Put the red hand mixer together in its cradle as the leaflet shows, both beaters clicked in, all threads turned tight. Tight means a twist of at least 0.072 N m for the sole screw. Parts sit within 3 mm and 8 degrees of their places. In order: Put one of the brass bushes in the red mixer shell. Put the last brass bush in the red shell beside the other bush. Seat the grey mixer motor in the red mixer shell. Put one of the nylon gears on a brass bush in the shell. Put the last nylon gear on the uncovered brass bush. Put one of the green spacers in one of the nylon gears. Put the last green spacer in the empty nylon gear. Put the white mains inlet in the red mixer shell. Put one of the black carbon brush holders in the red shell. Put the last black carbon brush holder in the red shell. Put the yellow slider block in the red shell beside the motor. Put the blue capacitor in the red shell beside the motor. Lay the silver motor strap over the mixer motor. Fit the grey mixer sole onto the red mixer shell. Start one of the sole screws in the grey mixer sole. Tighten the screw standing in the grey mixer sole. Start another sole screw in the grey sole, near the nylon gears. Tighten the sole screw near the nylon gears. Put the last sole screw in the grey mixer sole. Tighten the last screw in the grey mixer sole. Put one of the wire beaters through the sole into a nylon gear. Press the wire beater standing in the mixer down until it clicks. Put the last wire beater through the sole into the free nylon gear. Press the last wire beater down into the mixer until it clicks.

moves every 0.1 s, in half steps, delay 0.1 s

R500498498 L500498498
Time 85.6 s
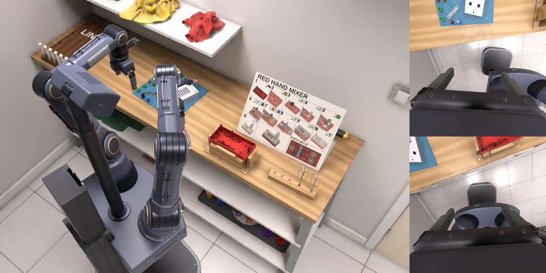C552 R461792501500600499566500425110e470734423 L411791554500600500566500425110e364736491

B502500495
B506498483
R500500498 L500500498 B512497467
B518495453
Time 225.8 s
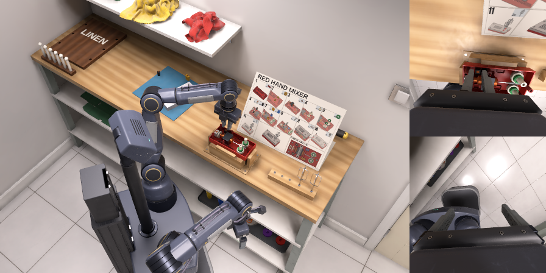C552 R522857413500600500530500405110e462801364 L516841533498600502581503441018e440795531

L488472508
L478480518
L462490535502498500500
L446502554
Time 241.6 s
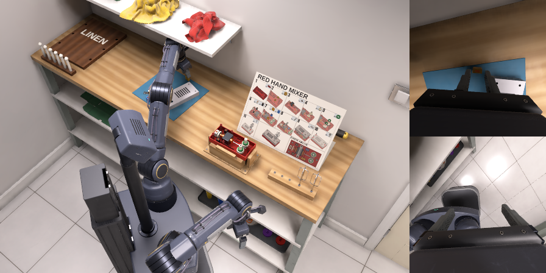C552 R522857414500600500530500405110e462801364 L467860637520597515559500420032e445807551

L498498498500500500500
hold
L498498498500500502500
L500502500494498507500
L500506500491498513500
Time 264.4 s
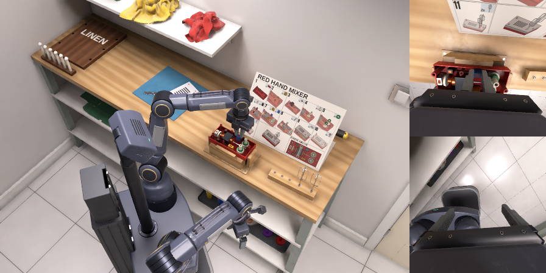C552 R522857413500600500530500405110e462801364 L530846523501600500581500442017e451795523

L496502499
L498504500500500502500
hold
hold
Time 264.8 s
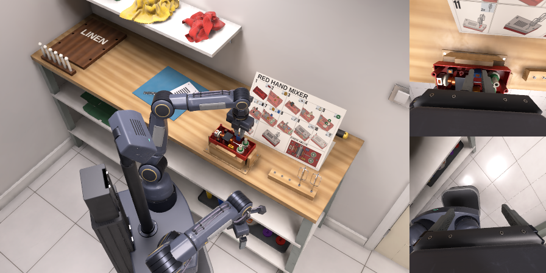C552 R522857413500600500530500405110e462801364 L529846523500600500581500442017e452795523

L498502502
hold
L498504500
hold
hold
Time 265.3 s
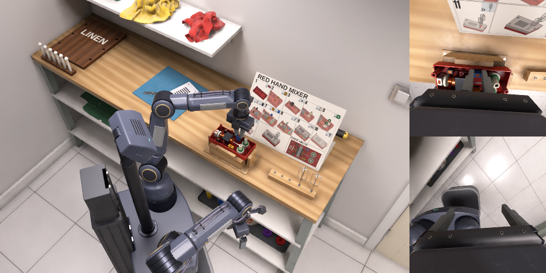C552 R522857413500600500530500405110e462801364 L529846523500600500581500442017e452795523

L498500500
L498502500
L498504500
hold
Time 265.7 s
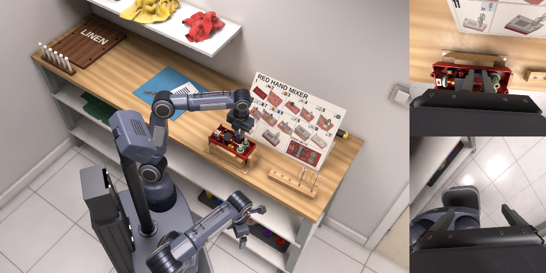C552 R522857413500600500530500405110e462801364 L529847523500600500581500442017e452795523

L498502502
L498504502
L498504500
L498504500
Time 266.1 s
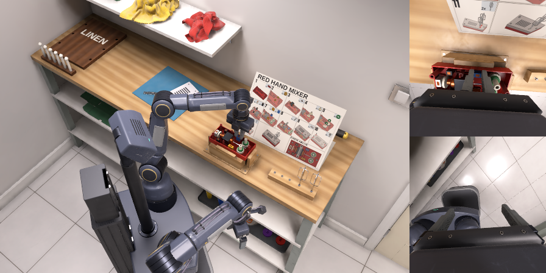C552 R522857413500600500530500405110e462801364 L529848523500600500581500442017e451795524

hold
L498506500
hold
L498504500502500500500
L498502500
hold
L498498500
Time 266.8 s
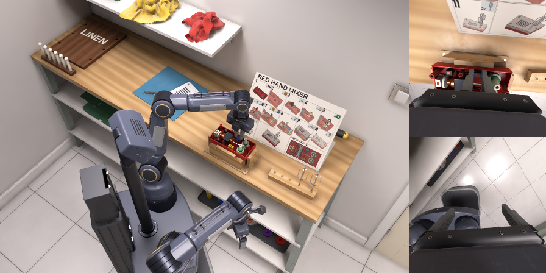C552 R522857413500600500530500405110e462801364 L530847523500600501581501442017e452795523

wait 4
L498500502500500500510
L498500502500500500506
hold
hold
L498498500
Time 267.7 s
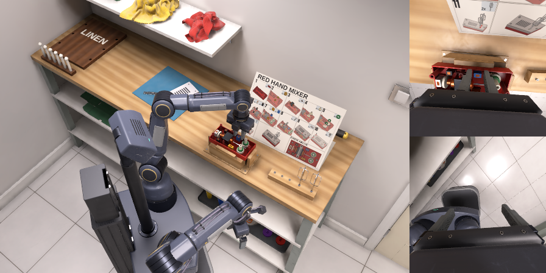C552 R522857413500600500530500405110e462801364 L529848523500600501581501442027e452795523

hold
L498494500
L498478500
L493462503
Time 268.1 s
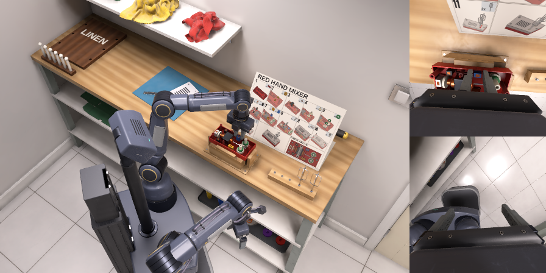C552 R522857413500600500530500405110e462801364 L530847523500600501581501442023e452795523

L481454512500504500500
L461456529500508500500
L437464550500512500500
L419476567500516500500
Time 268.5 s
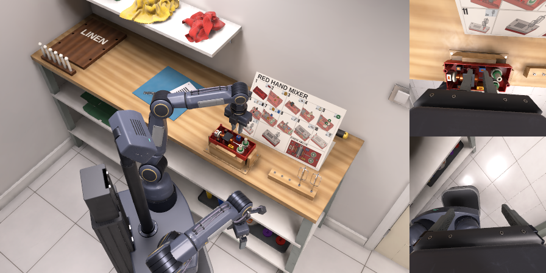C552 R522857413500600500530500405110e462801363 L524838527500600501579501439023e445794525

L407486575500520500500
L405492577500522500497
L407498575500524500500
L405502577500526500500
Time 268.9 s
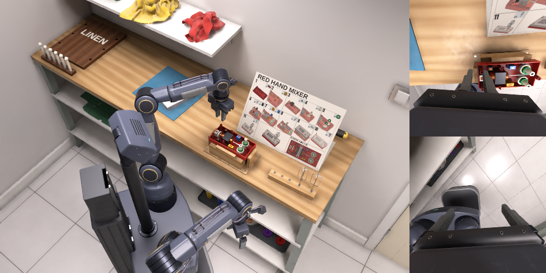C552 R522857413500600500530500405110e462801364 L504835544500600501568500427021e427794529

L407504575500528500500
L405506577500530500500
L407510577500530502500
L407512577502530502500
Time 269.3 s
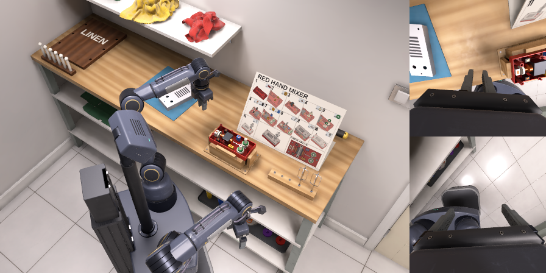C552 R522857413500600500530500405110e462801364 L484836561501600500551500414020e414796528

L407514575502530500497
L410516573500530500500
L409518575500530500500
L409520575502530500500
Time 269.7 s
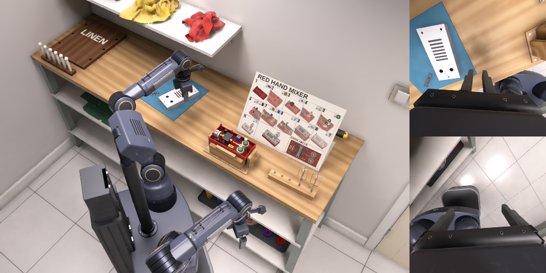C552 R522857413500600500530500405110e462801364 L464840578501600500531499405017e407797526

L410524573502528502500e494502501
L410526573502528502500
L412530574500526500500
L414534572500524500500
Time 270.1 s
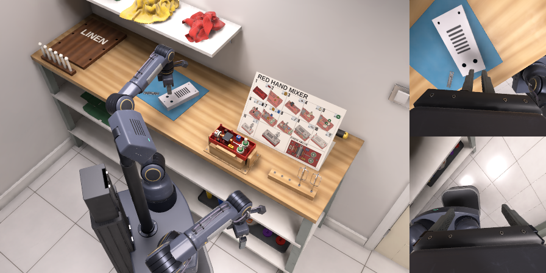C552 R522857414500600500530500405110e462801363 L444846594501600499510499401017e409797526

L421538566502522500500
L426542563502520500500e629490526
L438548553502516500500
L450556545502512502500
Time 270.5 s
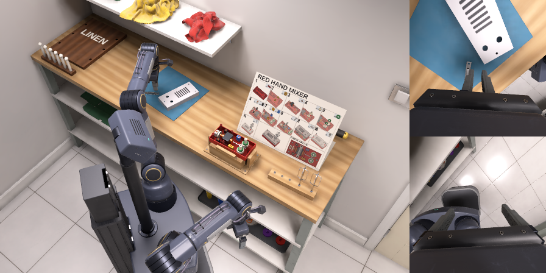C552 R522857413500600500530500405110e462801363 L427855608501600499495499400017e433796532

L470548527502508500500
L490534508
L498516500
hold
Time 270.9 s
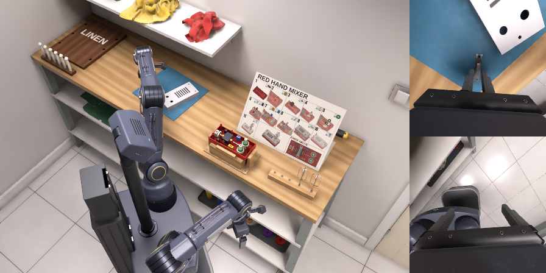C552 R522857414500600500530500405110e462801364 L421864613501600500490500400017e439798537

hold
L500508498500502500500
L500518498502504502500
L500522498
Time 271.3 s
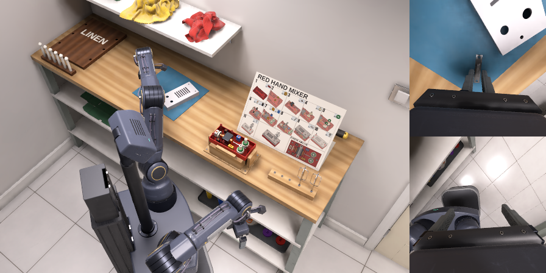C552 R522857414500600500530500405110e462801364 L421866613500600500489500401017e438798537

L500518500500502500500
hold
hold
L498498498
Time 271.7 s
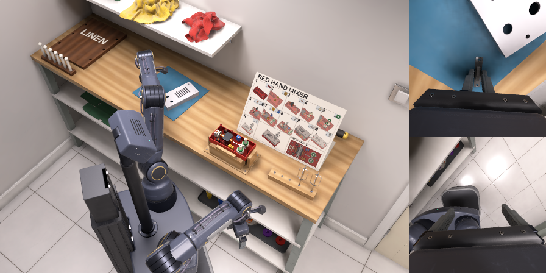C552 R522857414500600500530500405110e462801364 L422869613500600500488500401017e439798538

L498498498500500500490
hold
hold
hold
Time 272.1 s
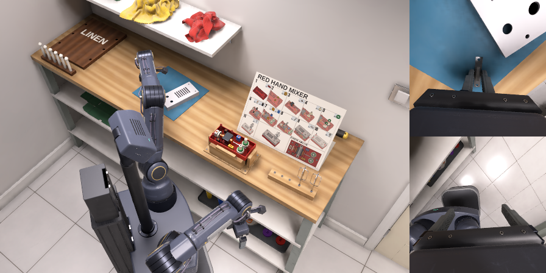C552 R522857414500600500530500405110e462801364 L422869613500600500488500401008e439798538

L498500498500500500497
hold
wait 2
L500482498500498500500
L505460495500496500500
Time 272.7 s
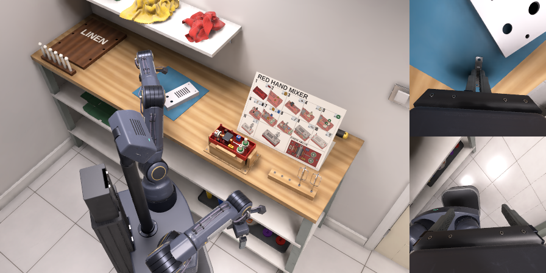C552 R522857414500600500530500405110e462801364 L422868613500600500488500401007e439798537

L523440476500492500500
L544428456500488500500
L559432439500484500500e354492446
L569442430500478500500
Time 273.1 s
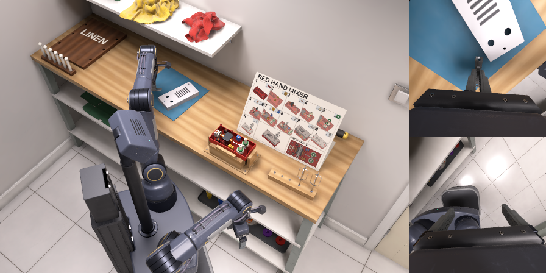C552 R522857413500600500530500405110e462801364 L431854605500600500497500400007e419795528

L575446423500474500500
L582454419500474500500
L584460417500472500500
L587466416498470498500
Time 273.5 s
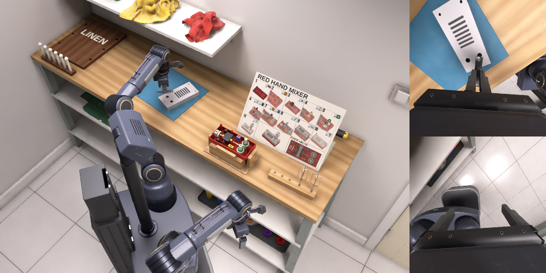C552 R522857413500600500530500405110e462801364 L447844588499600502517502401007e404798524

L587470416496470497500
L587472416498468500500
L589476414498468500500
L589478414498468500500
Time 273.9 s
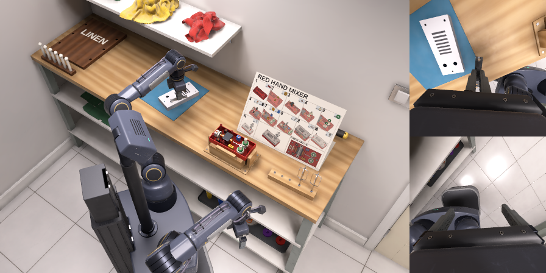C552 R522857413500600500530500405110e462801364 L466837570500600501540501408007e405798524

L589480412498468500500
L589484414498468500500
L589486414498468498500
L587488416498470498500
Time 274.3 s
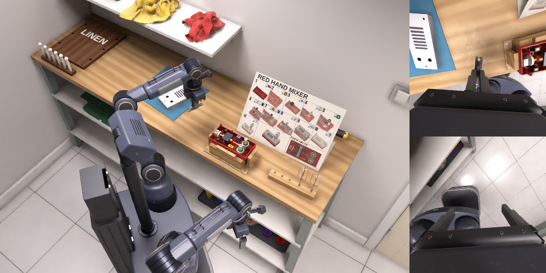C552 R522857413500600500530500405110e462801364 L485833551500600501560501420007e414796527

L587492414498472500500
L589496414498474500500
L587502416498476500500
L582510419498478498500
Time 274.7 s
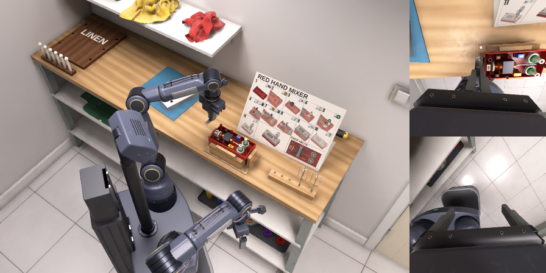C552 R522857413500600500530500405110e462801364 L502832535499600501574501432007e425795529

L569520432500484498500
L551530449500488500500e546498487
L528532473
L508530489498498498500
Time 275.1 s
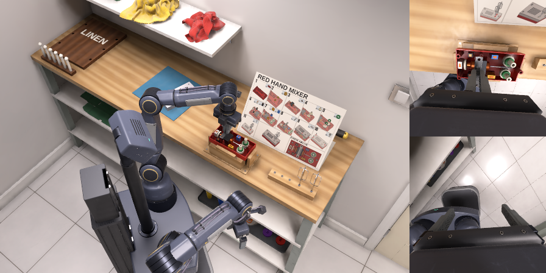C552 R522857413500600500530500405110e462801364 L517839521499600501581501441007e440794527

L498518500498498498500
hold
hold
hold
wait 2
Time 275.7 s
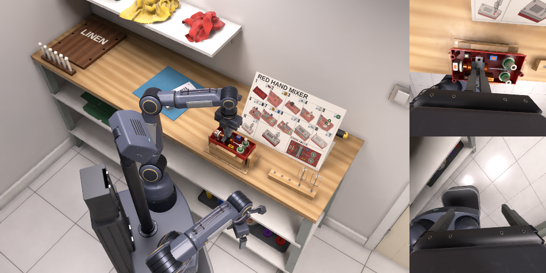C552 R522857413500600500530500405110e462801364 L517841521500600500581500442007e440794527

L496498501
hold
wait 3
L502498502
L501498504
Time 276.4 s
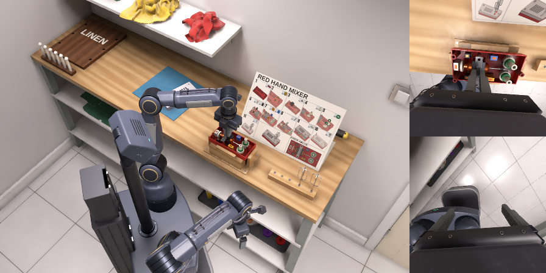C552 R522857413500600500530500405110e462801364 L517841521500600500581500442007e440794527

L500500502
L498502500
L498502500
L498502500
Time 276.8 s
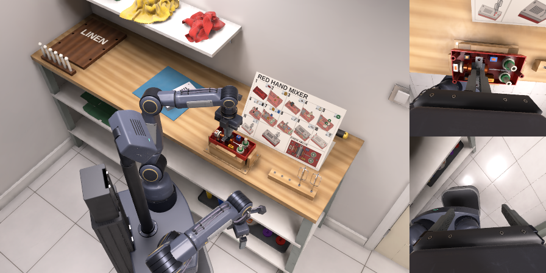C552 R522857413500600500530500405110e462801364 L517841521500600500581500442007e440794527

L498504500
L498506500
L498506500
L498506502
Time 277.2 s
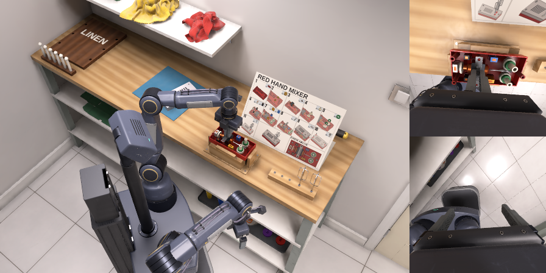C552 R522857413500600500530500405110e462801364 L517843521500600500581500442007e440794527

L498504502
L498502500
hold
hold
L498500500500500500506
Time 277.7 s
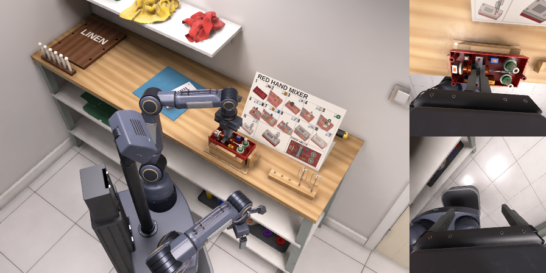C552 R522857413500600500530500405110e462801364 L517844521500600500581500442007e440794528

hold
hold
hold
L498496500
L498482500
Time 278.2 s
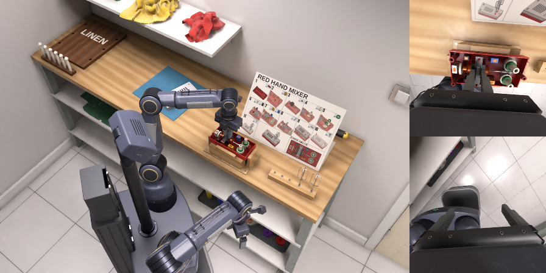C552 R522857413500600500530500405110e462801364 L517844521500600500581500442013e440794527

L493466505
L480456520500502500500
L463456541500504500507
L442466566500506500500
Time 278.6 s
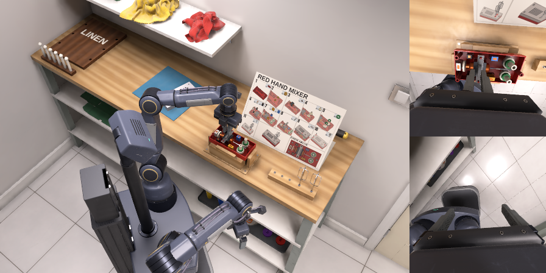C552 R522857413500600500530500405110e462801364 L514836524500600500581500441013e437794528

L426478581500508500540
L419488588500510500540
L419498588500512500540
L421506588502512500540
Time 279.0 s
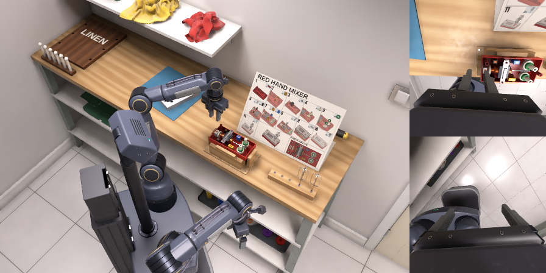C552 R522857413500600500530500405110e462801364 L499832542500600500577500436042e423795529

L420510590502512500540
L423512588500512500536
L421516588500512500500
L419522590502512500500
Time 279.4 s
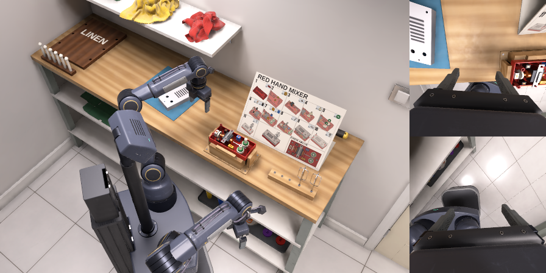C552 R522857413500600500530500405110e462801364 L481835562500600499570499429098e413796527

L423526586502512502500
L423530586502512502500
L426536585502512500500
L428544583502512500500
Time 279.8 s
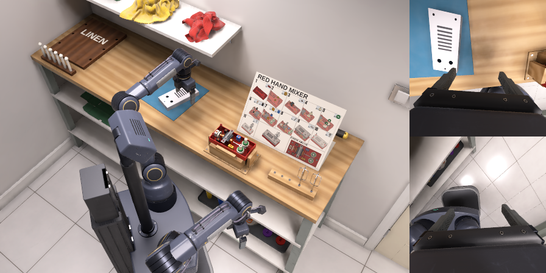C552 R522857413500600500530500405110e462801364 L464841581500600500564500423099e412795525

L433550576500510500500
L445558560500506500500
L460560545502506500500
L481548523
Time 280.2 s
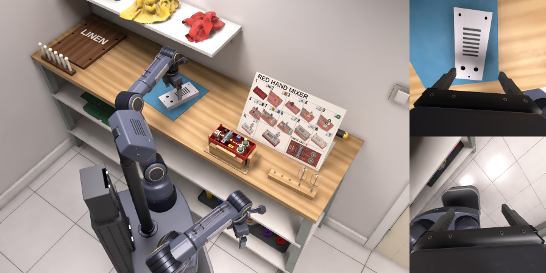C552 R522857414500600500530500405110e462801363 L451853596500600499559499419099e418795526

L493534507
L498518502
hold
hold
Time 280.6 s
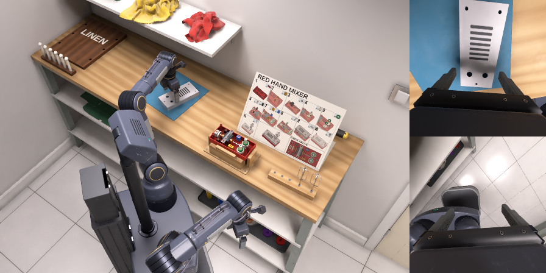C552 R522857414500600500530500405110e462801364 L449860599500600500557500418099e419795527

L500498498
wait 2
L500500498
L502500498
hold
L500498498
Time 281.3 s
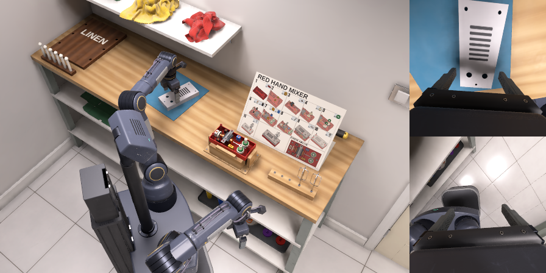C552 R522857414500600500530500405110e462801364 L450860599500600500557500418099e419795527

hold
hold
L498508500
L496518501
L498526502
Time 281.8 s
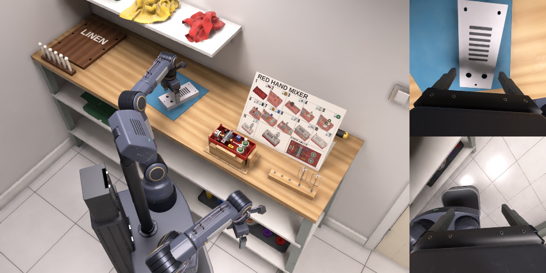C552 R522857414500600500530500405110e462801364 L450861599500600500557500418099e420795527

L498528500
L498524498
L498518498
hold
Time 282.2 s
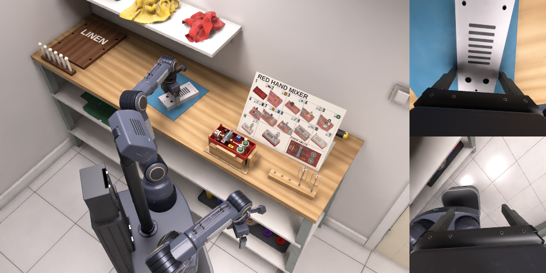C552 R522857414500600500530500405110e462801364 L450867599500600500557500418099e420795527

L500502500
L500500500500500500485
hold
hold
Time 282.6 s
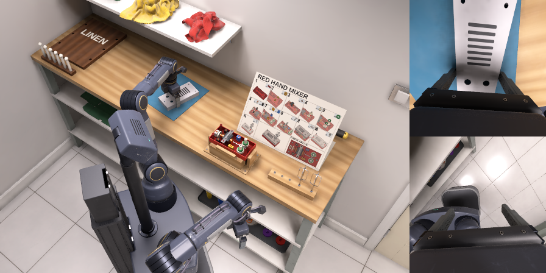C552 R522857414500600500530500405110e462801364 L450868599500600500557500418099e421795527

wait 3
L498498498500500500492
hold
hold
L500498500
hold
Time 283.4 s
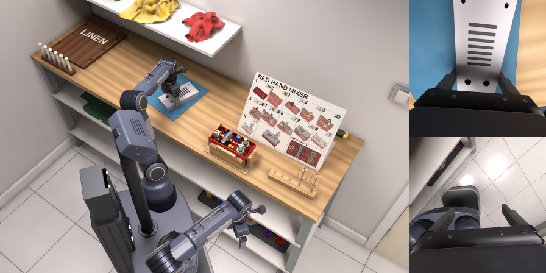C552 R522857414500600500530500405110e462801364 L450868599500600500557500418090e421795527

L500496500
L500480498500498498500
L504462493500494498500
L519440475500484500500
